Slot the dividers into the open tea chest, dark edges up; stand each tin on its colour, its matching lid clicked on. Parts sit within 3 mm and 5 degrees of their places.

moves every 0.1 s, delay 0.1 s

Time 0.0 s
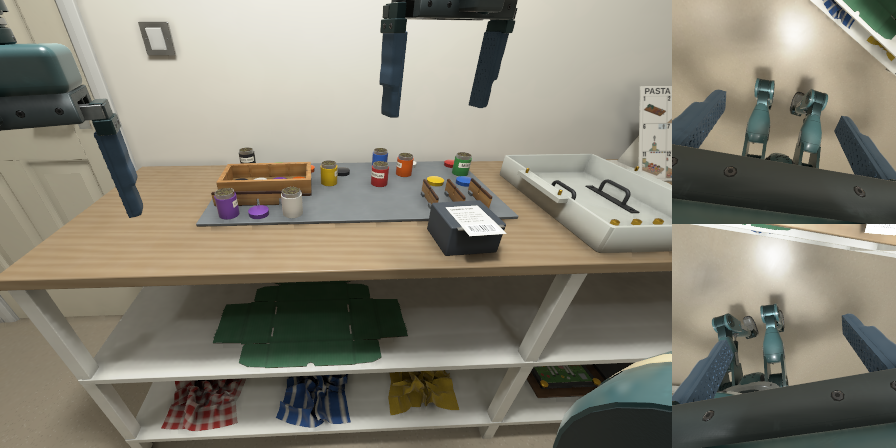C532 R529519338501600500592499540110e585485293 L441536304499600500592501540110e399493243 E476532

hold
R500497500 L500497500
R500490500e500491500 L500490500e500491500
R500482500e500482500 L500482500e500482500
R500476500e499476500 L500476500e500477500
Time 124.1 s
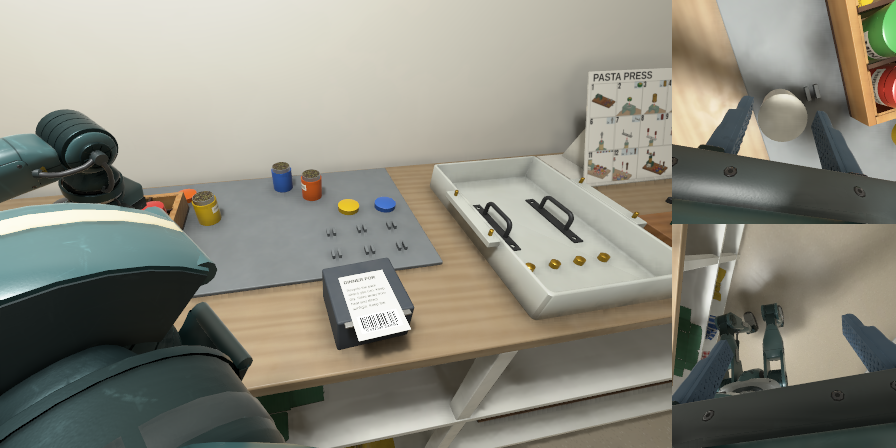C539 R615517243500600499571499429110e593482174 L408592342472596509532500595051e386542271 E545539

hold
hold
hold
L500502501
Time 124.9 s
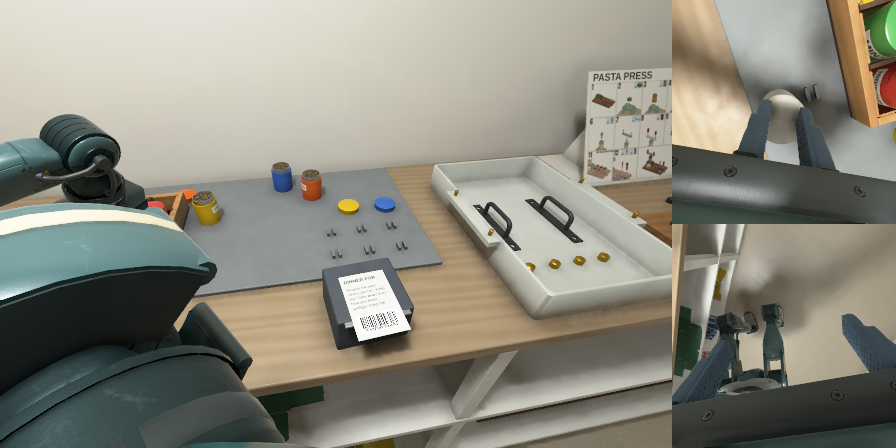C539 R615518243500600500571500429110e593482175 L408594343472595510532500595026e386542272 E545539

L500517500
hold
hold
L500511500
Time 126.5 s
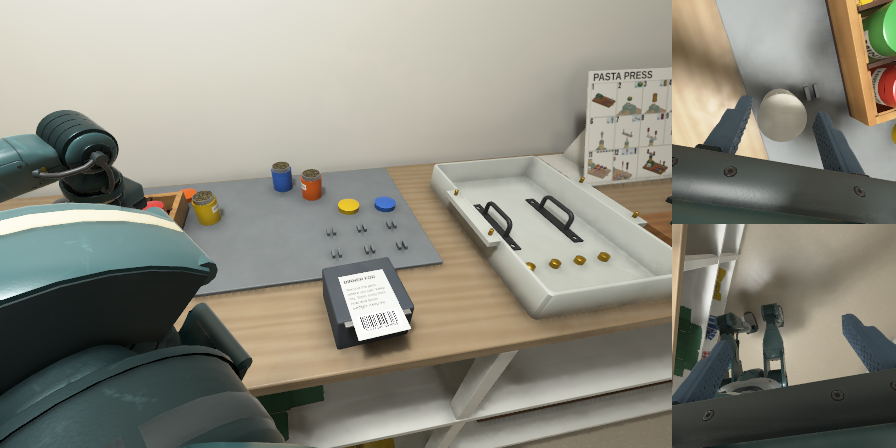C539 R615517243500600499571499429110e593482174 L408593342473596509532500595062e386542271 E545539

L502510499
L501506500
hold
hold
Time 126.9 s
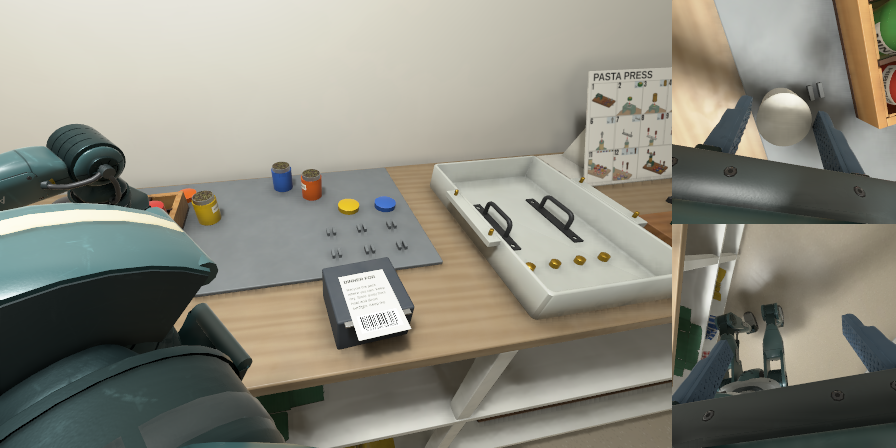C539 R615517243500600499571499429110e593482174 L409596342473596509532500595062e386542272 E545539

L500500500500500500478
hold
hold
hold
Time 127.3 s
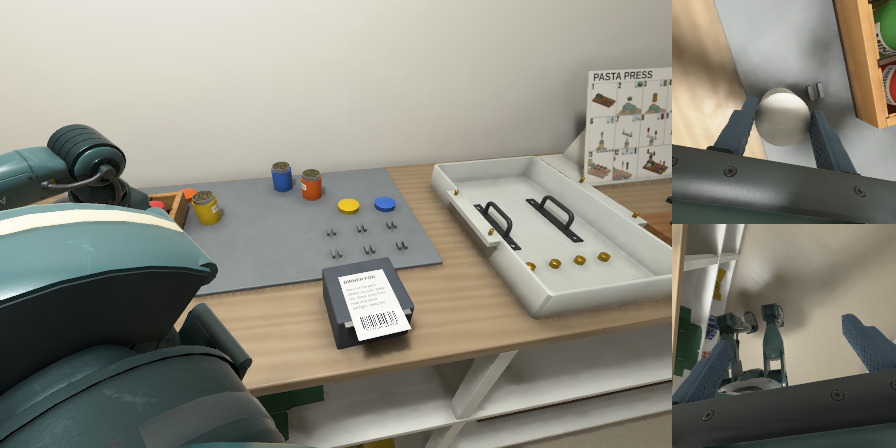C539 R615517243500600499571499429110e593482174 L409596342473596509532500595052e386542272 E545539

hold
hold
L500486501
L498471502e500498503
L492457508
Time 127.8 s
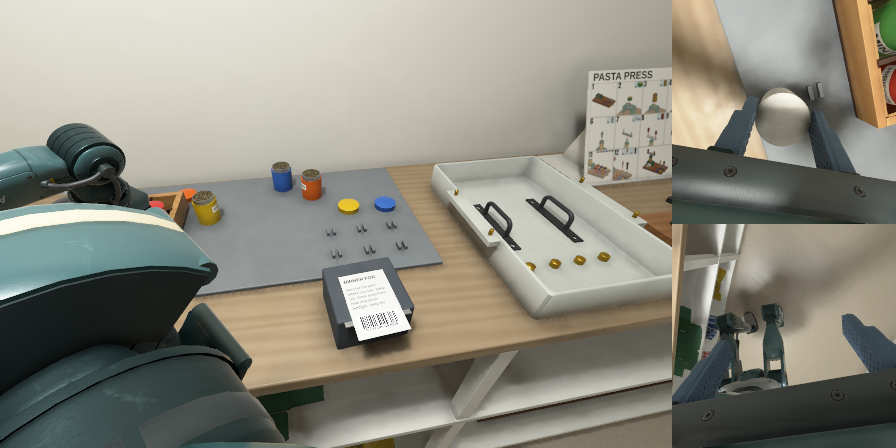C539 R615517243500600499571499429110e593482174 L409593342473596509532500595051e386541272 E545539

L486452516500501500500e501481511
L478457526500504500500e501478514
L472466534500507500500e502486520
L466478540500508500500e502494522
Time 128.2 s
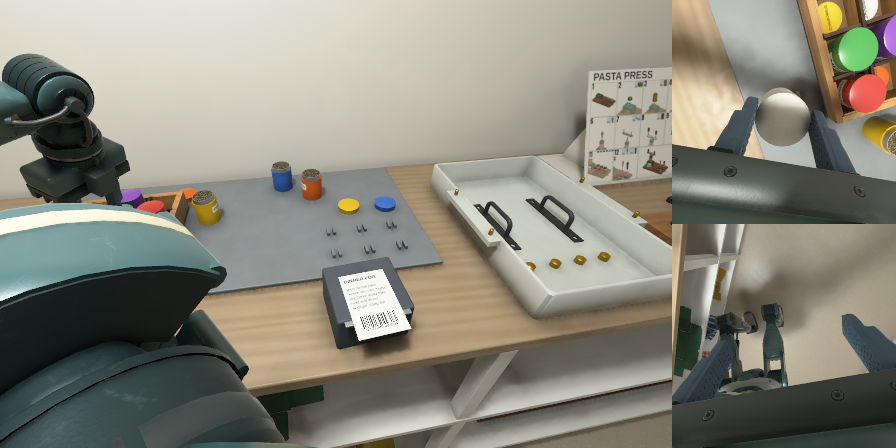C539 R615517243500600499571499429110e593482174 L400573352474596510537500593051e387535278 E545539

L463488543500509500500e504495528
L461495545501508500500e505498530
L461499545501507500500e507499533
L461503545501507500500e509499534
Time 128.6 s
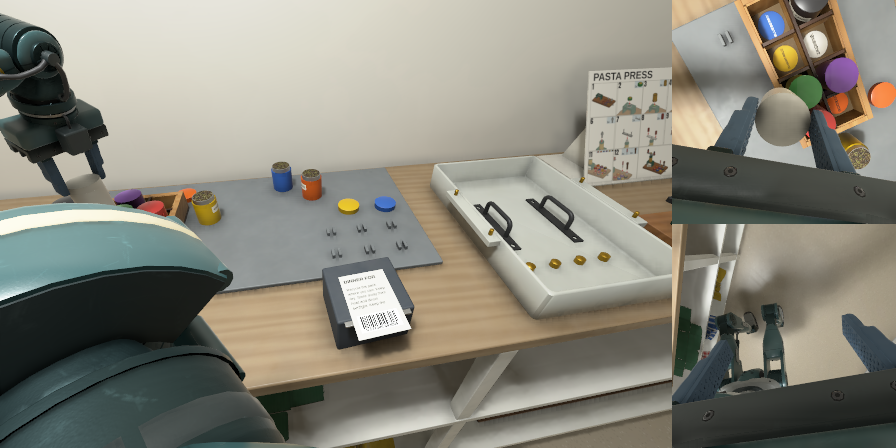C539 R615517243500600499571499429110e593482174 L387570368476596512546500589051e389533290 E545539

L463506543501507501500e511501537
L470510535501506501500e510503530
L479513524501505501500e508503520
L489509512e504501509
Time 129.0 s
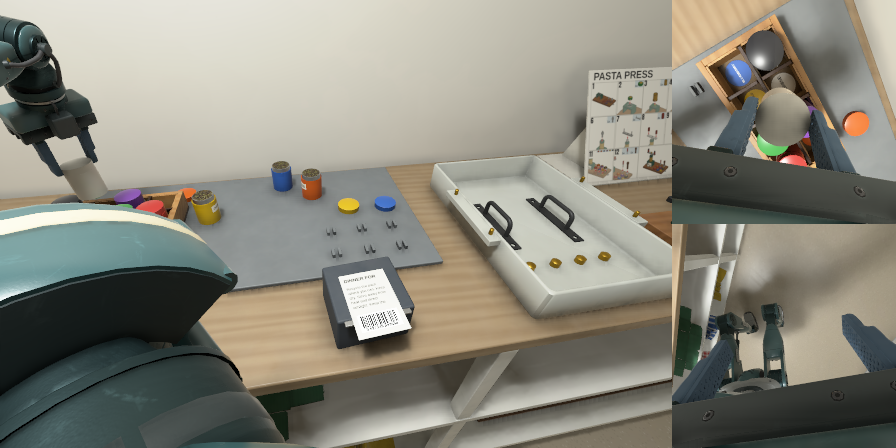C539 R615517243500600499571499430110e593482174 L373573383478596514554500584051e393534302 E545539

Le501501503
hold
hold
hold
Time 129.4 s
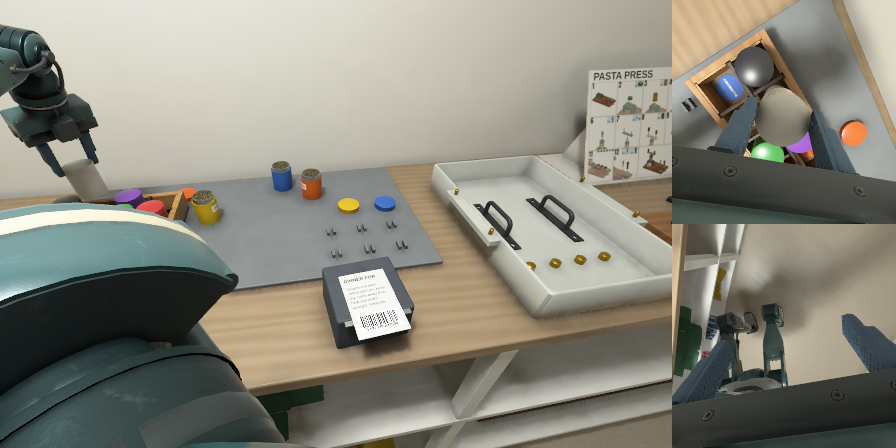C539 R615517243500600499571499430110e593482174 L372574385477596515555500584051e393534303 E545539

L499509500
L499518499
L500522499
L500520500
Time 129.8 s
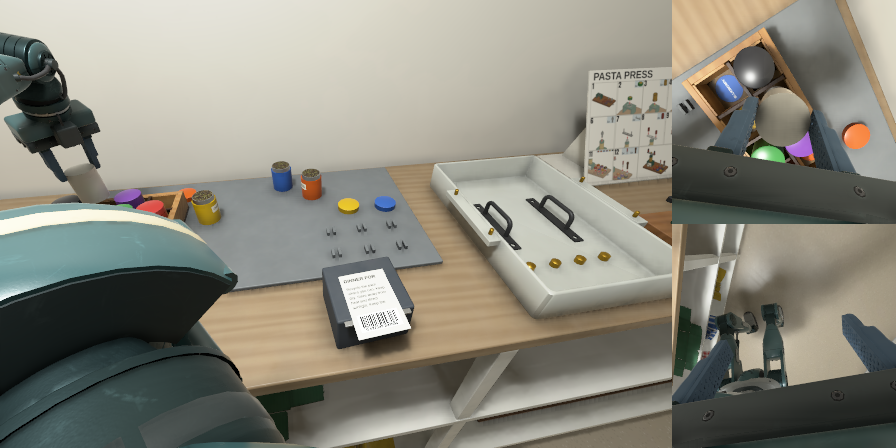C539 R615517243500600499571499429110e593482174 L371579385477596515555500584051e393535302 E545539

L500516500
L500515500
L501519500e499507500
L501523500
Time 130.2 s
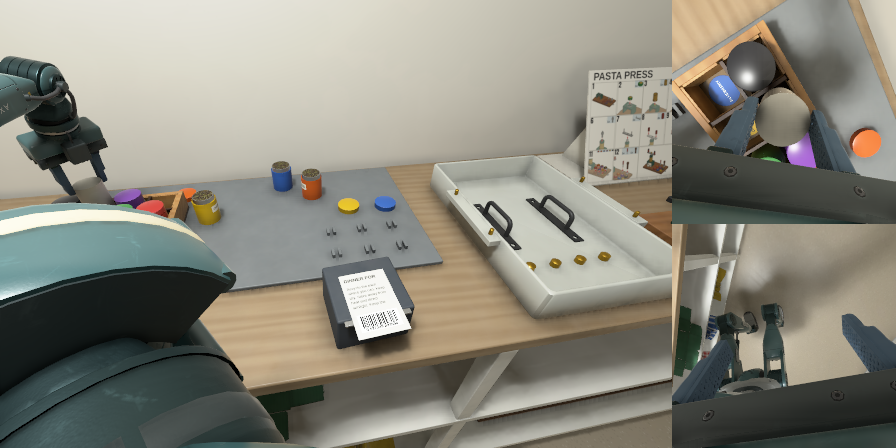C539 R615517243500600499571499429110e593482174 L371586385477596515555500584051e392536302 E545539

L500521500
L500516500500500501500
L500508500
hold
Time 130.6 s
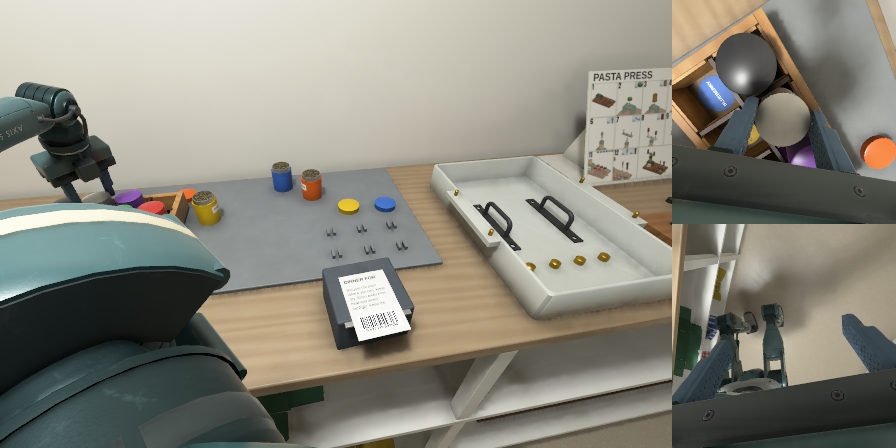C539 R615517243500600499571499429110e593482174 L371595385476596515555500584051e392538302 E545539

hold
L500502500499500499510
hold
hold
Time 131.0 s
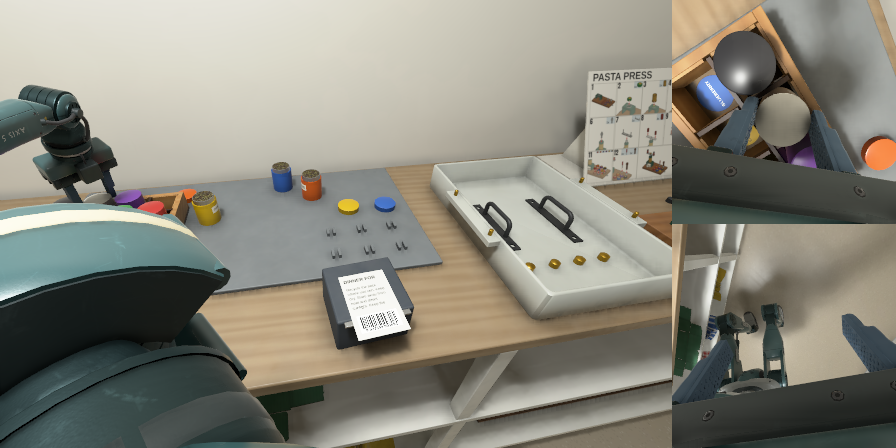C539 R615517243500600499571499429110e593482174 L371595385477596515555500583061e393538302 E545539

hold
L500497500
L500489500
L502482501500501500505
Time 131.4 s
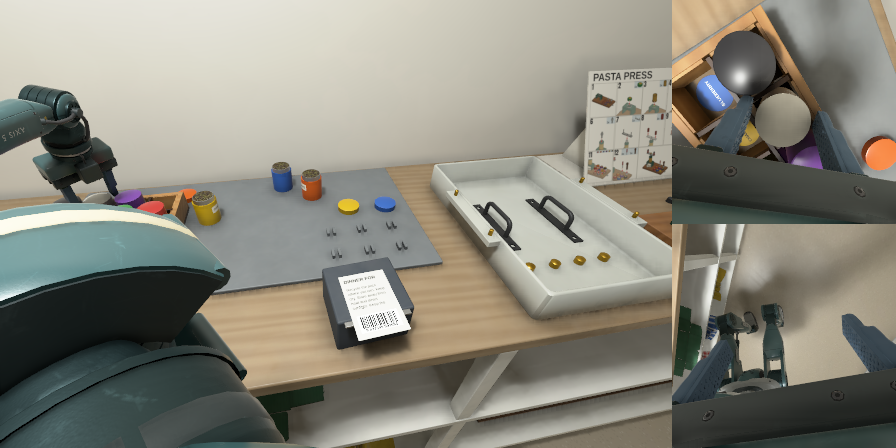C539 R615517243500600499571499429110e593482174 L371593385477596515555500584061e393537302 E545539

L511484510500506500500
L522491520499511499500
L532497528498515498500
L536499531498516498500e515506529
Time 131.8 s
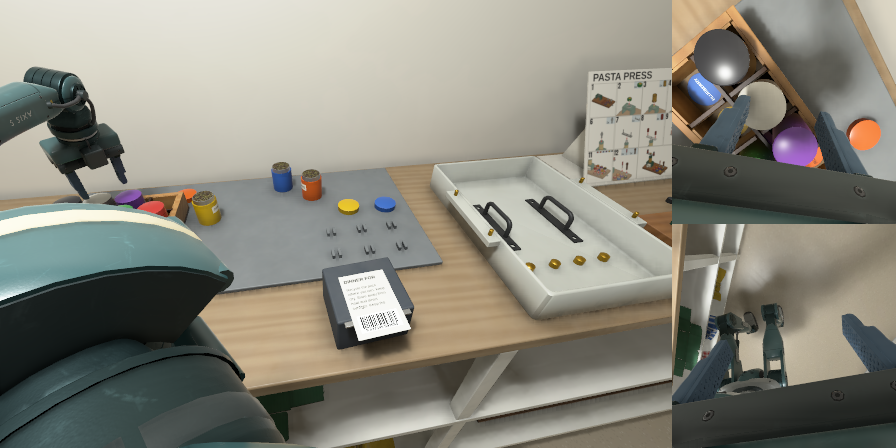C539 R615517243500600499571499429110e593482174 L381589394482597516568501573066e395537308 E545539

L538500533498516499500
L539500534498515499500
L538502533498515498500
L536504531499515498500
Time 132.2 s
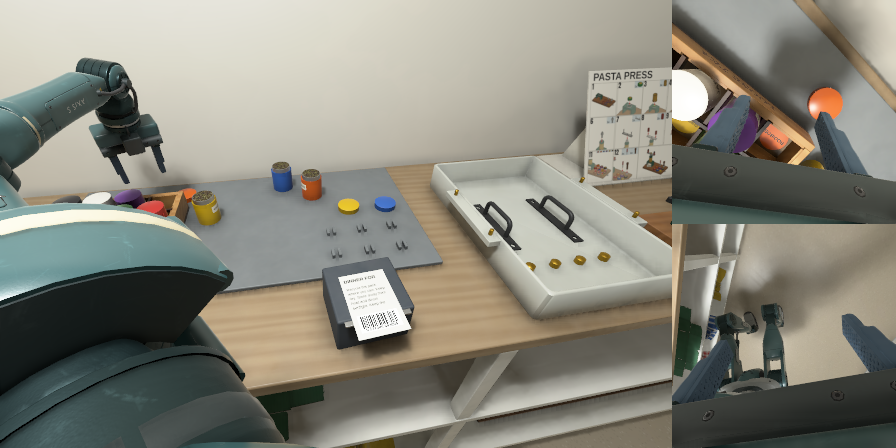C539 R615517243500600499571499429110e593482174 L395589406487598517581501559066e404539322 E545539

L527507523499514498500
L517508515499512499500
L507505507499507499500
hold
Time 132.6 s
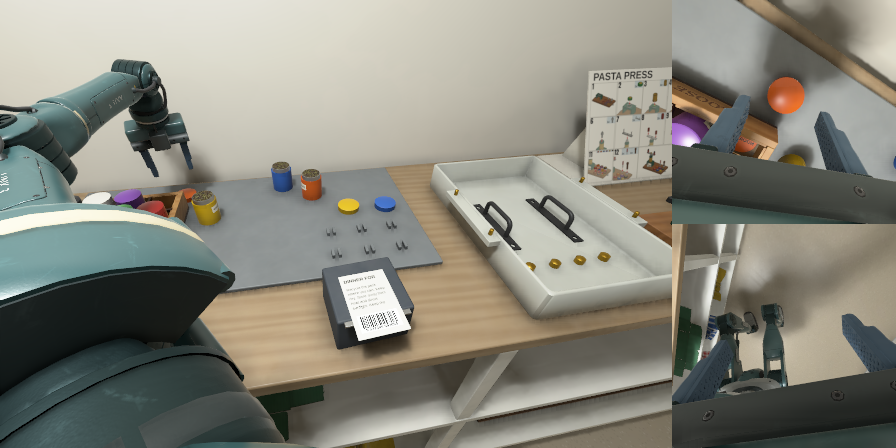C539 R615517243500600499571499429110e593482174 L403592413492598516590500544066e411540329 E545539

L500500500
hold
L500502500
L500512501501500501500
L500524503
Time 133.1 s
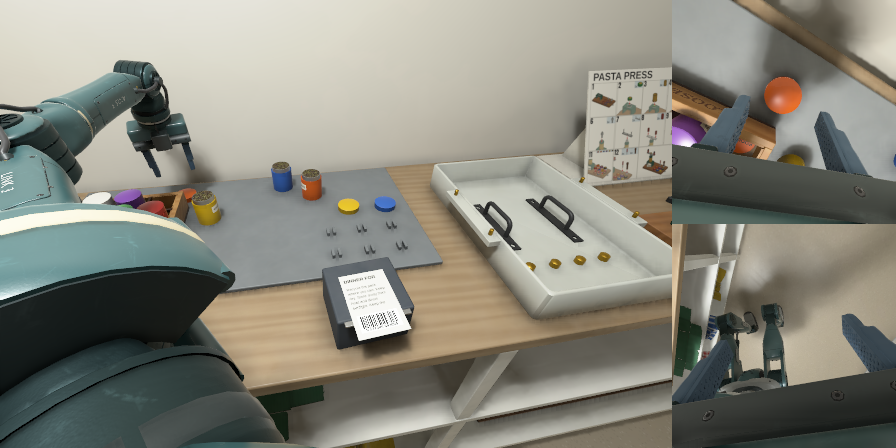C539 R615517243500600499571499429110e593482174 L404593413492598517590500544066e411540329 E545539

L500534503
L500538502
L500532501
L500522501
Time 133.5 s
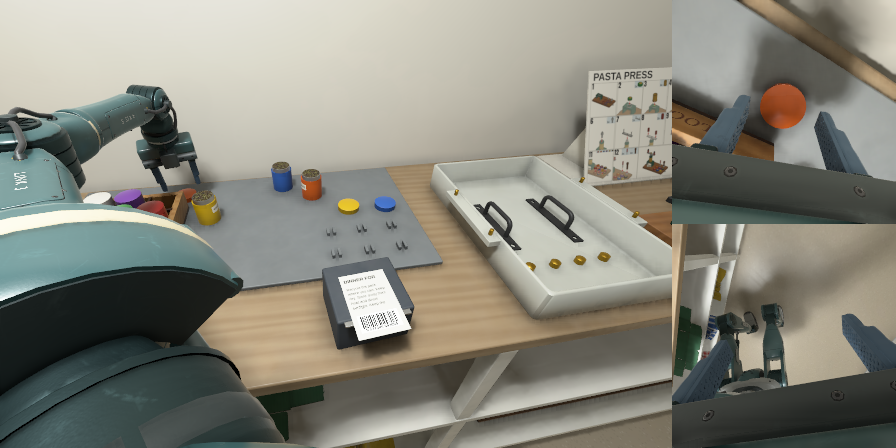C539 R615517243500600499571499429110e593482174 L403608414491598517590500544066e413542330 E545539

L500511500
L500504500
hold
L500500500500500500474
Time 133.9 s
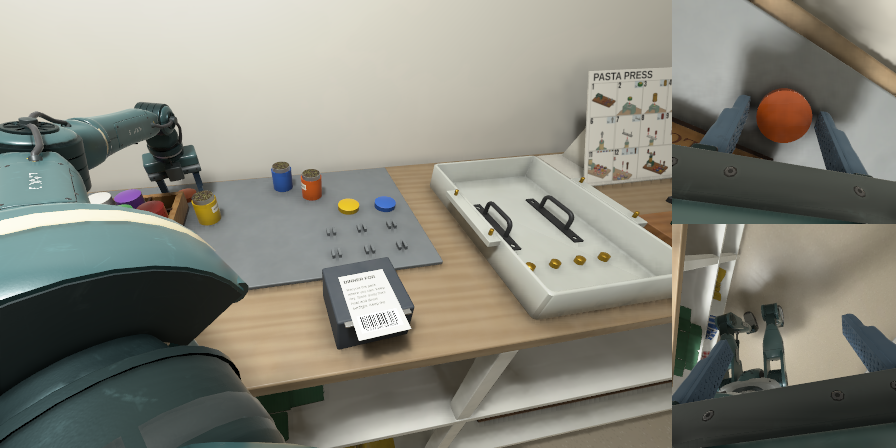C539 R615517243500600499571499429110e593482174 L403611414491598517590500544066e413543331 E545539

hold
hold
hold
hold
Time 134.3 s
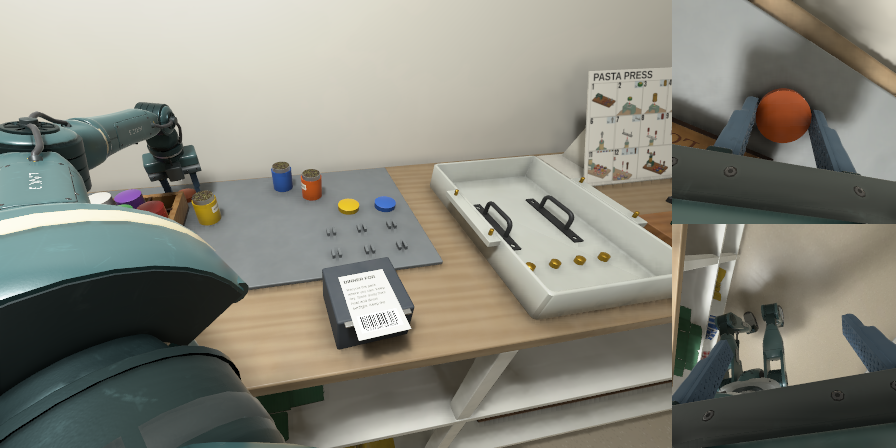C539 R615517243500600499571499429110e593482174 L403611414491598517590500544051e413543331 E545539

hold
L501486500
L505472500
L514461500
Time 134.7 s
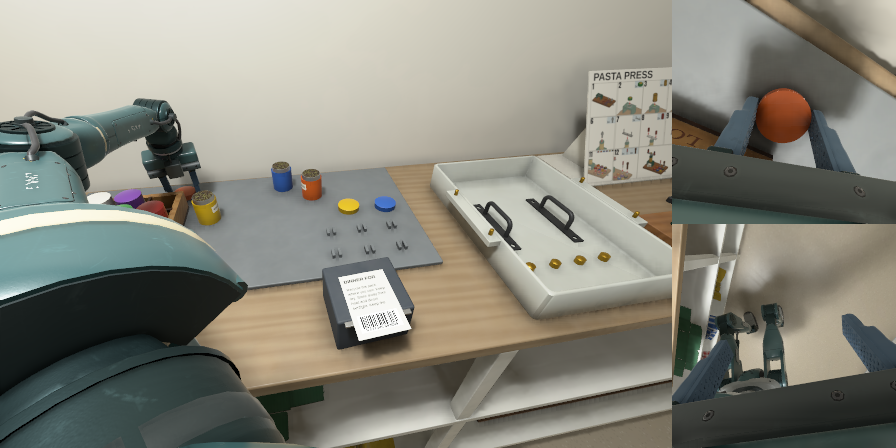C539 R615517243500600499571499429110e593482174 L404605414491598517590500544051e412542330 E545539

L525459501
L538464501
L547473502
L553484502
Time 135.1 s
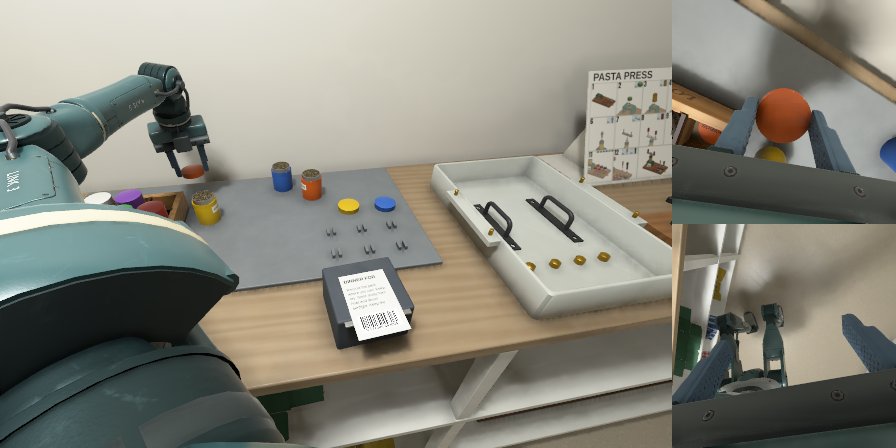C539 R615517243500600499571499429110e593482174 L418590415491598518590500545051e413541331 E545539

L556491502
L556497502
L556499502e520500515
Re501498499 L557501502499501499500e523499515
